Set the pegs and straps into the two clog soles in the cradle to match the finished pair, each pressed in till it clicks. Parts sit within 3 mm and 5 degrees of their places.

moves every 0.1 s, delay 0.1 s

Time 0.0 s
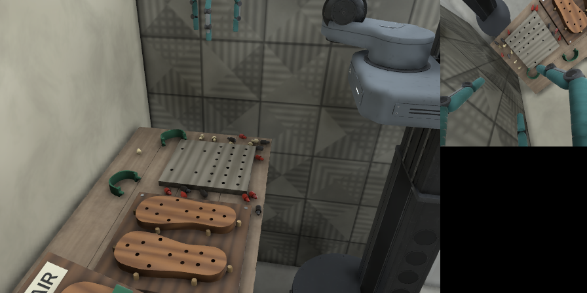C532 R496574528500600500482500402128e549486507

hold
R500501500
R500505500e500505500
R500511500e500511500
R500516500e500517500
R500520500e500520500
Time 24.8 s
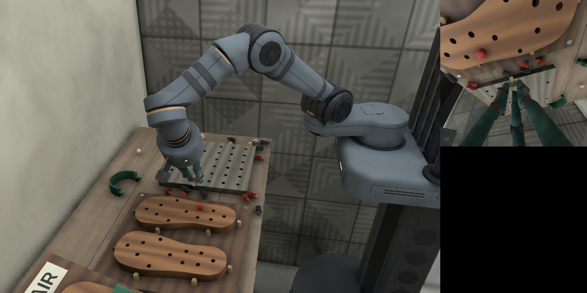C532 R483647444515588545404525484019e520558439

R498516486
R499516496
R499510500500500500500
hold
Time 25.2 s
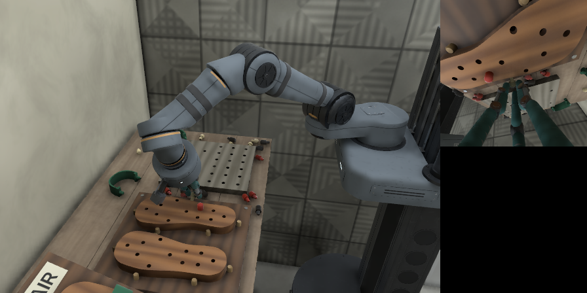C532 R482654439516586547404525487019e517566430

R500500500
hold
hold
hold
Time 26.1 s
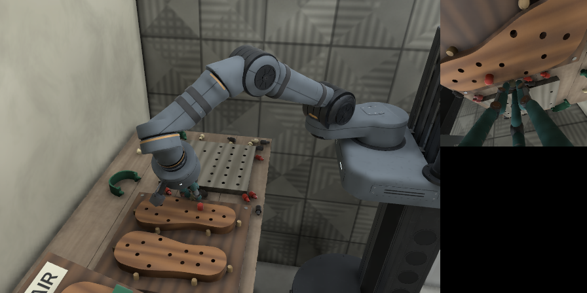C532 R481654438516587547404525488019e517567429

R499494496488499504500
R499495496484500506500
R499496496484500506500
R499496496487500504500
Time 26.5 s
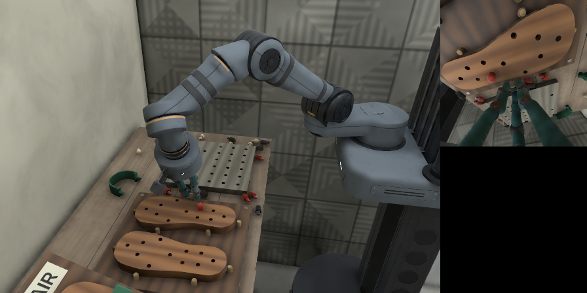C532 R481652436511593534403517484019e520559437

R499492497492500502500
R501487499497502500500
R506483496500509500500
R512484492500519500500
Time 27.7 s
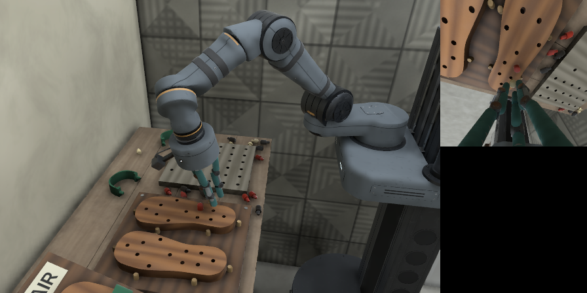C532 R495646424524596513418512556019e525552440

hold
hold
hold
R499503500500499500495
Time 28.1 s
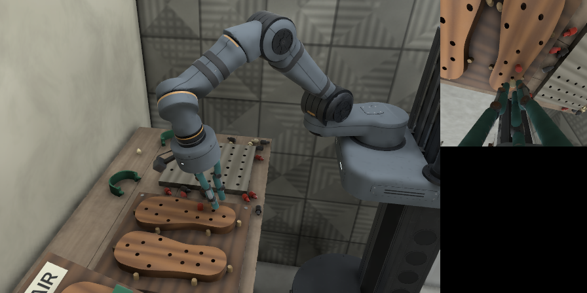C532 R496647423524596512420513559019e525552440

R499506499500500501500
R501506500500500501500
R503505501
R501504501
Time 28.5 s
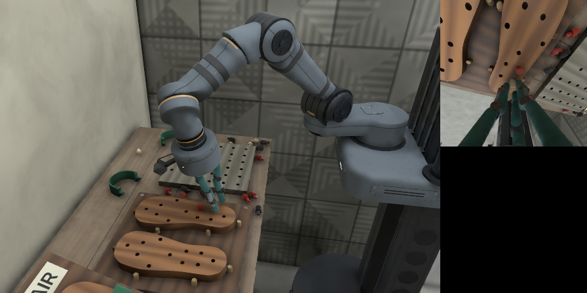C532 R496649423523596512420512559019e525553439

R499504500
hold
hold
hold
R500504499500500500492
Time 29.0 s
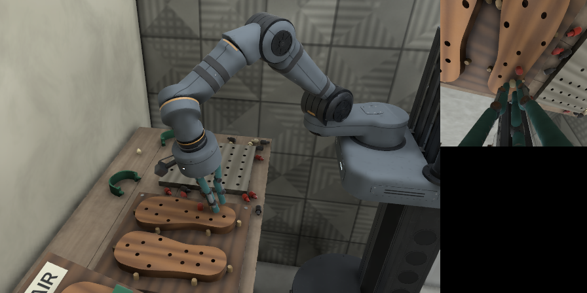C532 R496650423524596513420512559019e525553439

R500508499
R500510499
R500510499
R500508499
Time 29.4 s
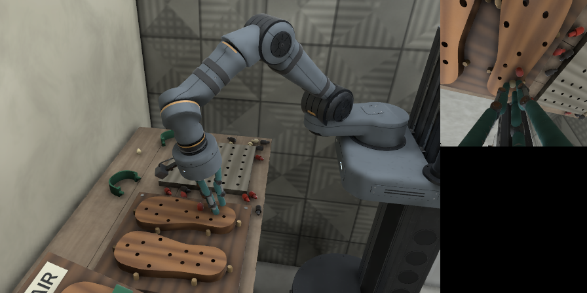C532 R496652423523596513420512559018e524554439

hold
hold
R500503500
R500501500500500500510
R500500500500500500509
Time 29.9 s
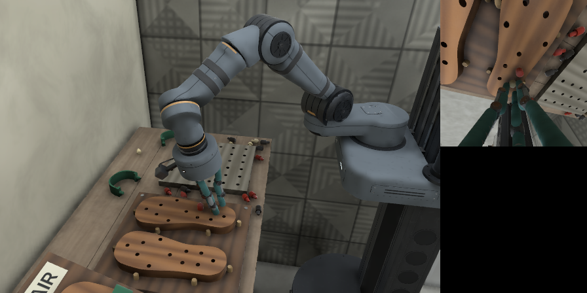C532 R496652423523596513420512559018e524554439

hold
hold
R500499500
R500490500
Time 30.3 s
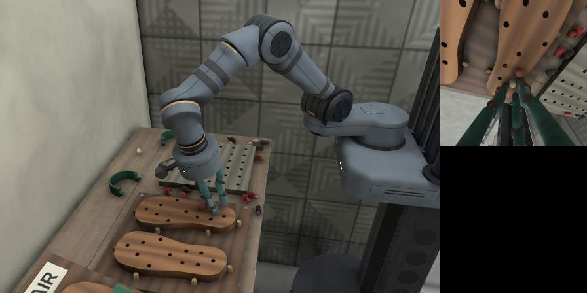C532 R496652423523596513420512559027e525554439

R499481504500499500500
R498482520498495501500
R496489539496491502503
R494495552496489502500
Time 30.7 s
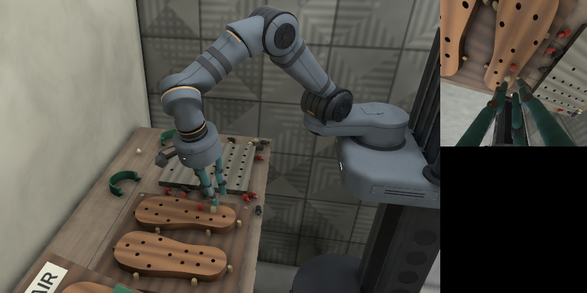C532 R496646428521597512417512554027e527550442

R493498556496488502500e507491543
R494500555496488502500e507492542
R494500557496488503500
R494500556496488503500
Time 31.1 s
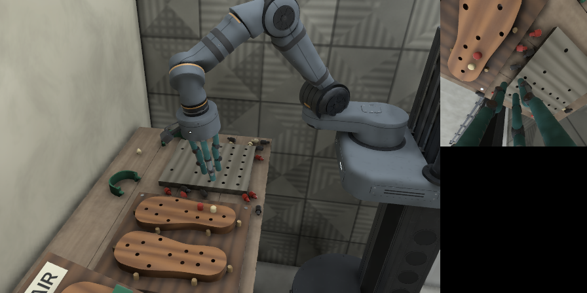C532 R493645453516598509408512538030e530545460

R494500556496487503500
R493500556497487503500
R493500556497487503500
R494501555497488503500
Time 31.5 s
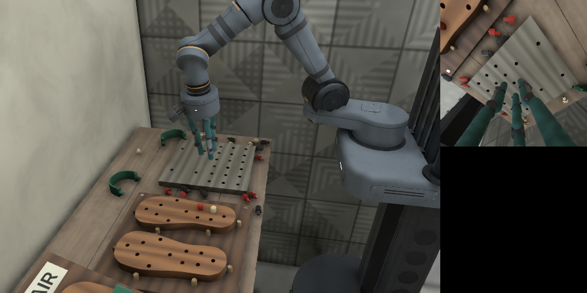C532 R491645477510599505402509519030e534542476

R494501556498488503500
R494503554498489503500
R493505551498490503500
R494507550498491503500
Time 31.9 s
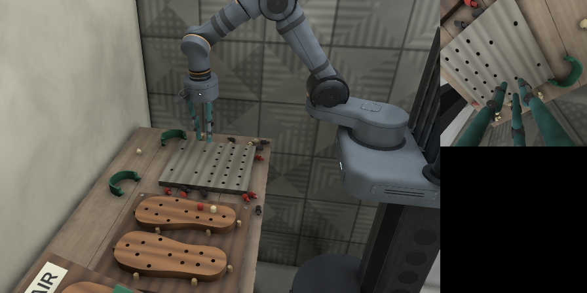C532 R488646501505600502400505501030e536543491

R494508549499492503500
R494509547499494503500
R495510541500495502500
R497509532500496501500
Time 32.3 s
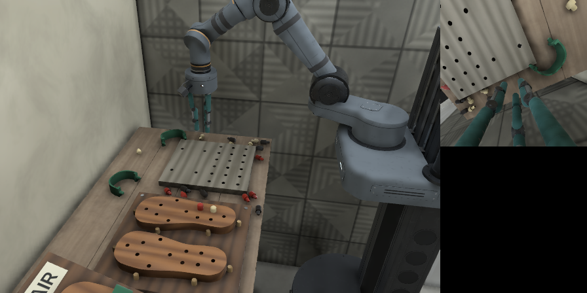C532 R486650522501600500400501490030e535547504

R497507522500497501500
R499503511
hold
R500500499
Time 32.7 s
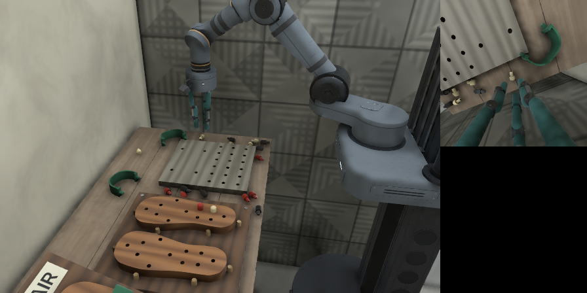C532 R485652530500600500401500487030e533551510

hold
hold
R500500500
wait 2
R500511499500501500500
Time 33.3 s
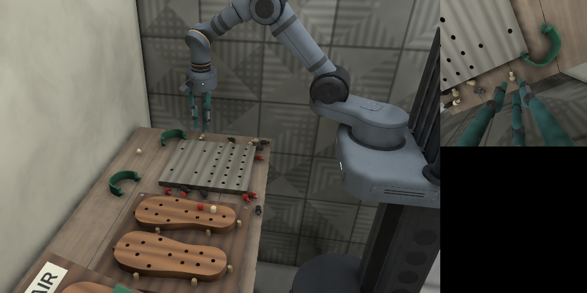C532 R485652530500600500401500487030e533550510

R500522498500502500500
R500523499
R500518500500501501500
R500509500
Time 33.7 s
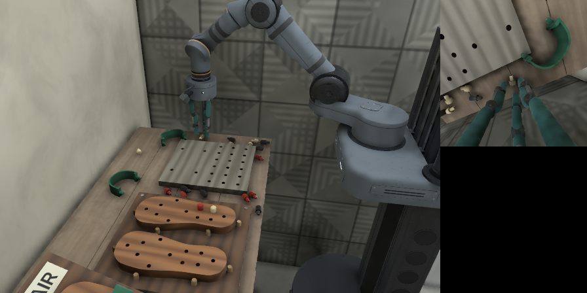C532 R485659529501600500401501488030e531553511

R500503500500500500487
hold
R500500500500500500500
hold
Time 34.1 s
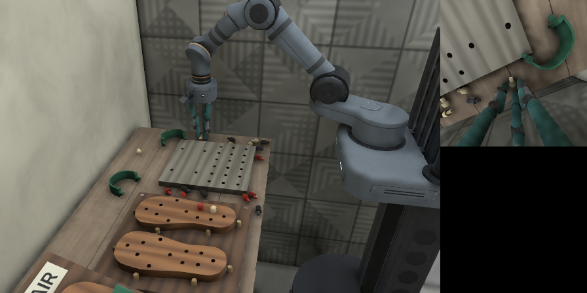C532 R485662529500600500401500489021e530554511

R500497500
R500488498
R500476495501500500500
R500468482503500499500
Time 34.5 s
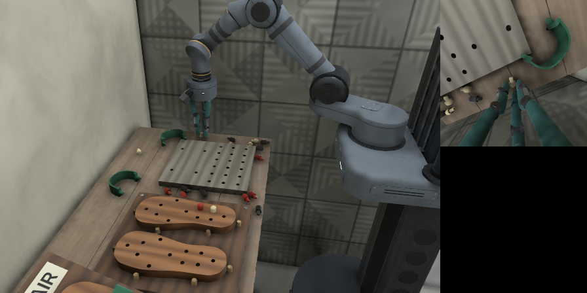C532 R485658529500600500401500489019e531553511

R499467467505499498500
R498477453507499497500
R498491445509499496500e496494459
R499499442509498496500
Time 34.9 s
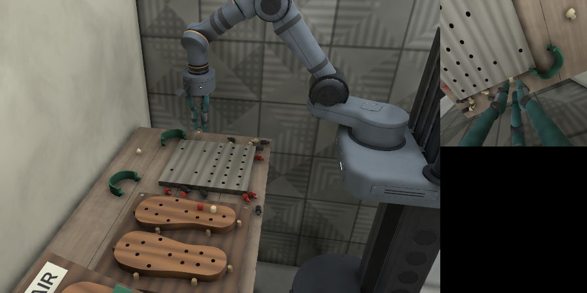C532 R485647513502600509401503488019e534546499

R498500443509498496500
R499500442509499496500
R498501442509499496500
R498501442509498496500
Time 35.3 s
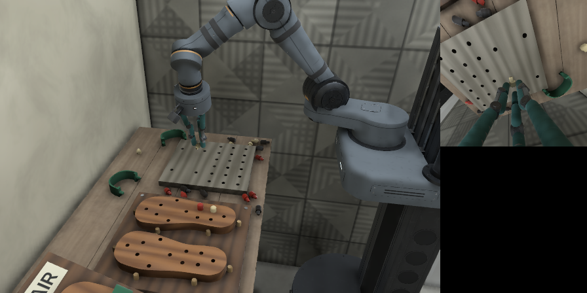C532 R484647488508597523401511487019e530546480

R498501442509498496500
R498500442509499497500
R498500443508499497500
R498501444508499497500
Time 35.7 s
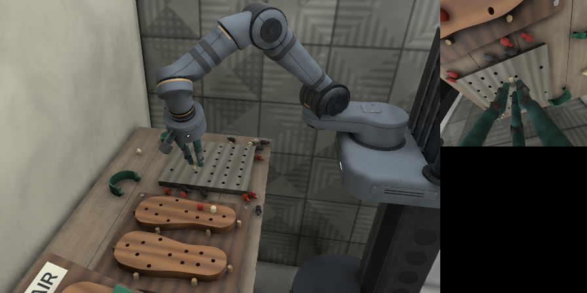C532 R483647466512593535402517487019e524551457

R499502446508499496500
R499507454507498497500
R499513468505499498500
R499516485
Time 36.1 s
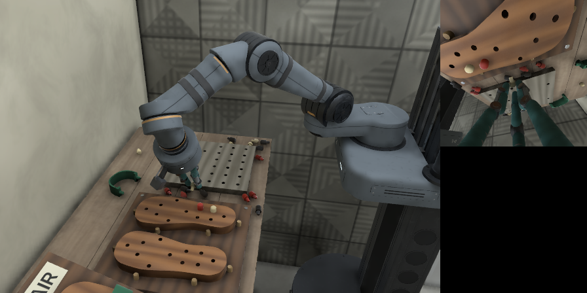C532 R482649441516587546404524487019e519562435

R499516496
R500510500500499500500
hold
R500500499
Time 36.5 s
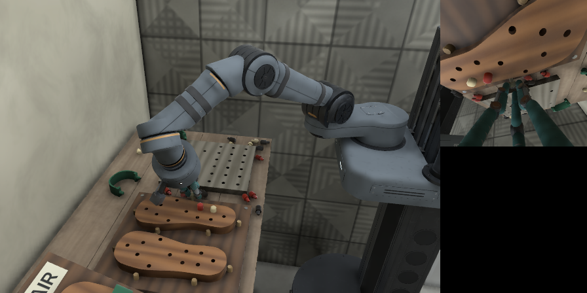C532 R482654439517586548404525488019e516567430

hold
hold
R499501497
R498501494
R498498494498499501500
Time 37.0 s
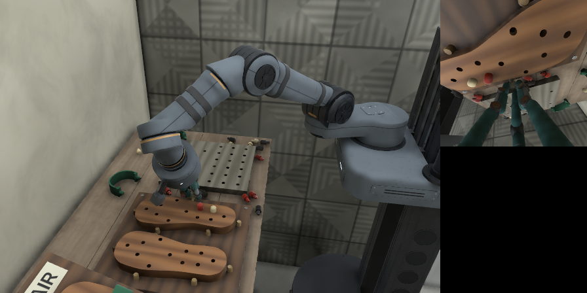C532 R482654438516586548404525487019e516567430

R499495496495499502500
R499494495489500504500
R499495495484500505500
R498496497484500505500
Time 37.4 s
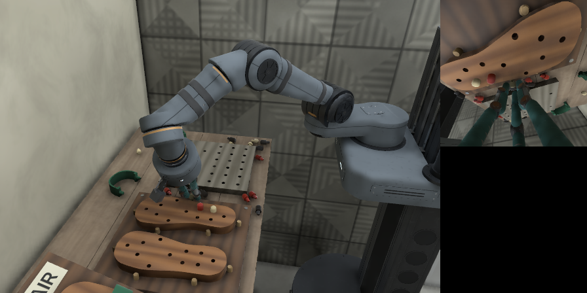C532 R481653436513590541403521485020e518563433

R499496497486500504500
R499492498492500502500
R500487498497500501500
R502487489500496500500
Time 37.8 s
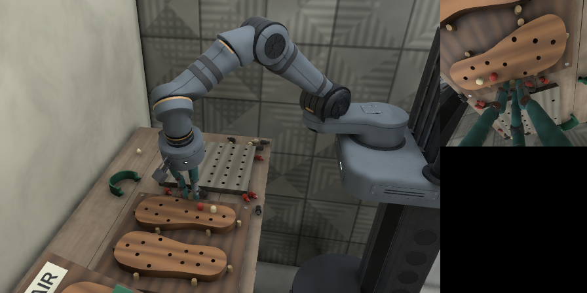C532 R481650435507597523402511481019e523555443

R503490478500491500500
R505492463500487500500
R506492452501482501500
R506494446502479501500
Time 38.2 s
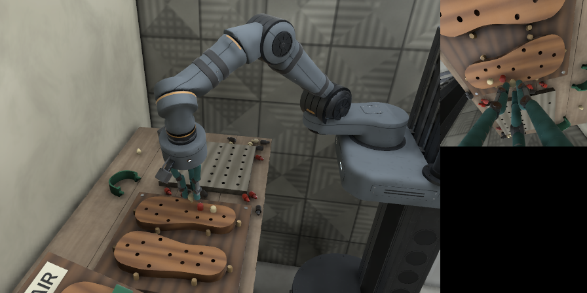C532 R482645426504597523405511470019e526554438

R506497445502478500500
R506500447502479500500
R506503448501480501500
R505505452501483501500
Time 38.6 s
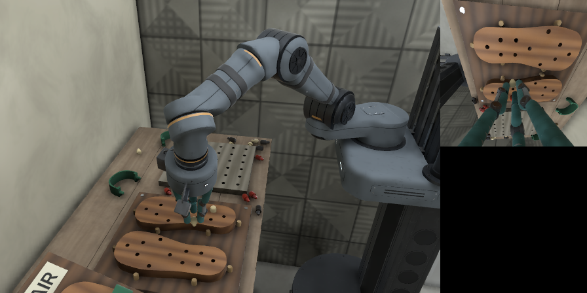C532 R484644402496597526420512442019e530558421

R505507458501487500500
R504507467501492500500
R502506478501495501500
R500503490
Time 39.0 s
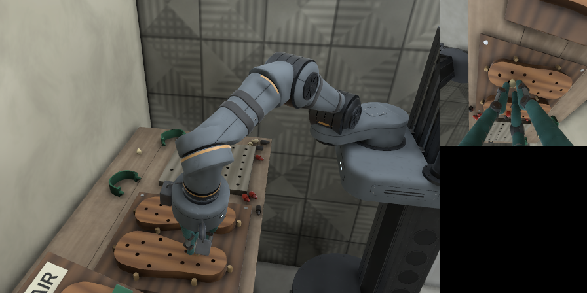C532 R486646384491596526433513427019e532565407

R500500497
hold
R500500500
hold
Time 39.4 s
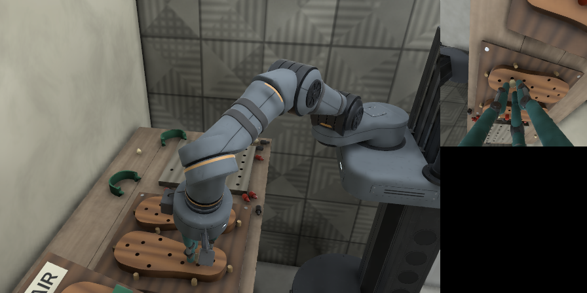C532 R486647381489596526434513426019e533566405

hold
R500503501497500499495
R499506501494500498500
R498506503
R499505503
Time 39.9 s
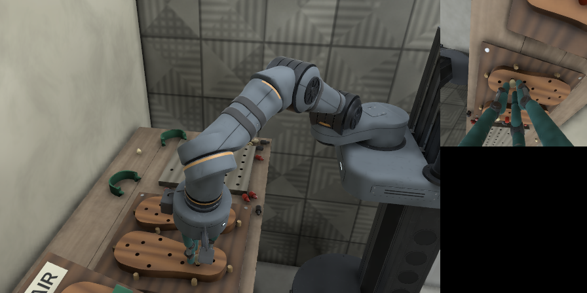C532 R486648381490597522434511425019e532565408

R501505500
R501504500
R500503500
hold
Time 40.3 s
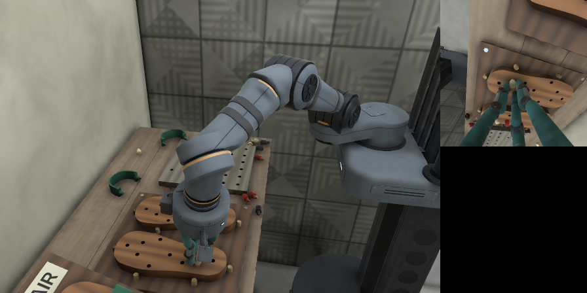C532 R486650382490597521434510425019e532565409

hold
R500505500500500499492
R500509500
R500511500
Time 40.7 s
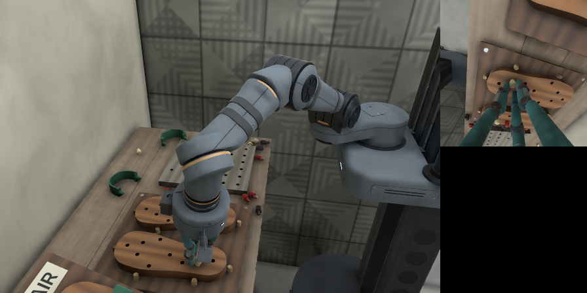C532 R486651382491597521434510425019e531565409

R500511500
R500511500
hold
hold
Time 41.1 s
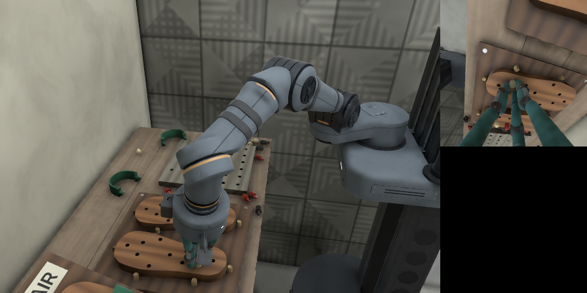C532 R486652382491597521434510425018e531566409

R500503500
R500501500500500500510
R500500500500500500509
hold
hold
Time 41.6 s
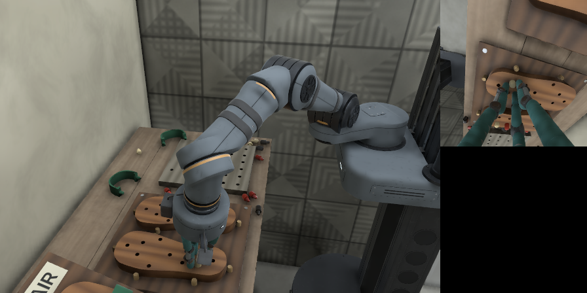C532 R486652382491597520434509425021e531566409

R500499500
R500490500
R501481504499501500500
R507482521498505500500
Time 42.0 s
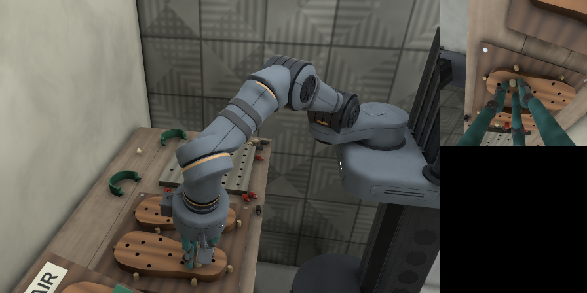C532 R486651382491597521434510425028e531565409

R512489540498509501503e508474540
R515495551497511501500
R517498554496512501500
R518500554497512500500
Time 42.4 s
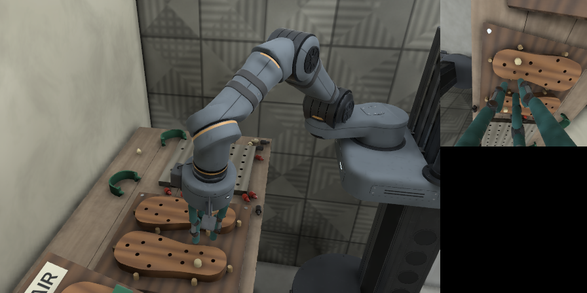C532 R491645396491598518426506433031e535554424

R519500554497512499500
R518500554497512499500
R517500555497513500500
R518500555497513500500
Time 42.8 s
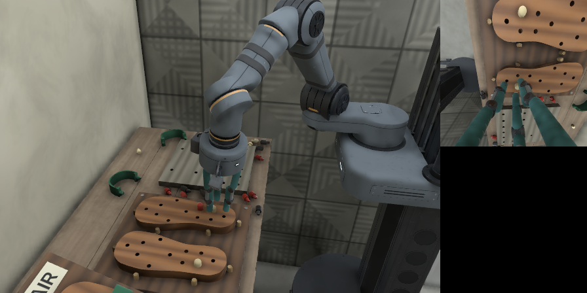C532 R498645417493599514417502445031e541544445

R518500554497512499500
R518500555498512499500
R518500555498512499500
R518500555498513499500
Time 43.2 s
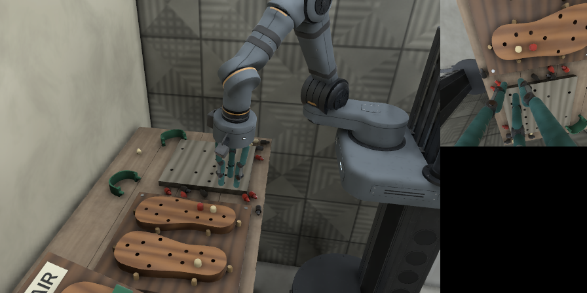C532 R506645444495599510407498463031e549538465

R517500554497513499500
R517501554498512499500
R518501554498512499500
R517502552498511499500
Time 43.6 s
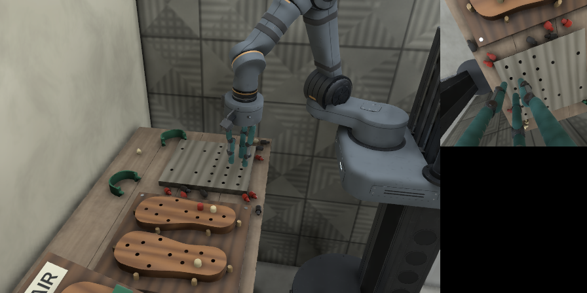C532 R514646468497600506402498482031e558534481

R517503552498510499500
R517505551499509499500
R515506549499508499500
R515506547499507499500
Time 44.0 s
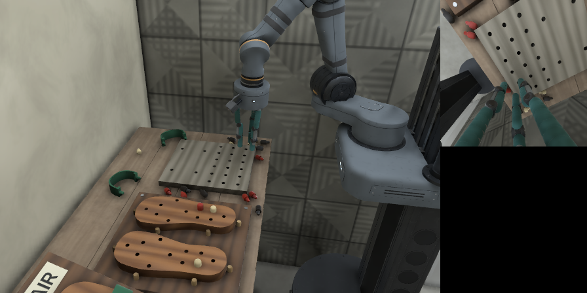C532 R521647488498600503400498496031e566533494

R515507547499507499500
R515508545500506499500
R513508541500505500500
R510507531500504500500
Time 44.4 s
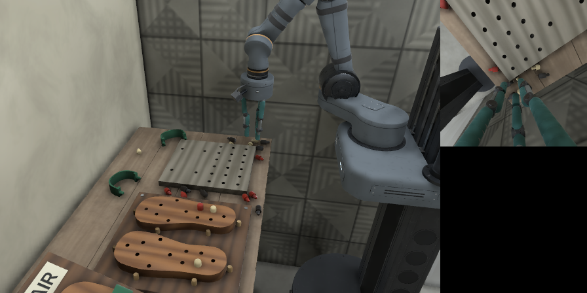C532 R529650510500600500400500508031e569534503

R507505521500503500500
R503503511
hold
R500500500
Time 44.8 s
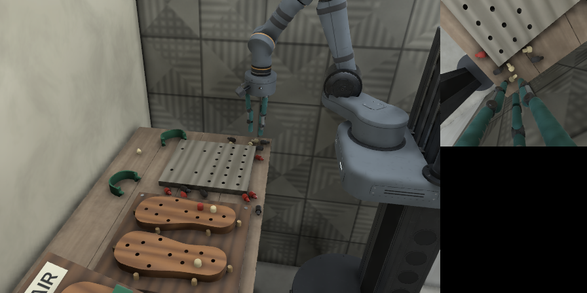C532 R532652520500600499401500512031e570535509

hold
hold
hold
R495510495500497500500
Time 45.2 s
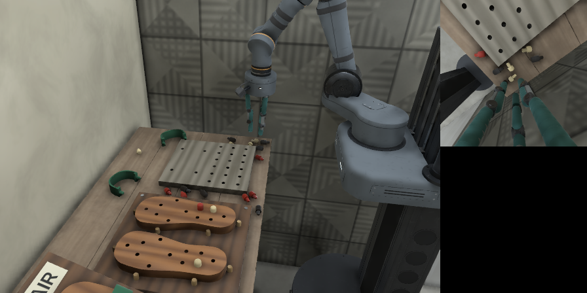C532 R532652521500600500401500512031e570535509

R491520492500494500500e479509503
R492522493500495499500e479510504
R497518498
R500510500
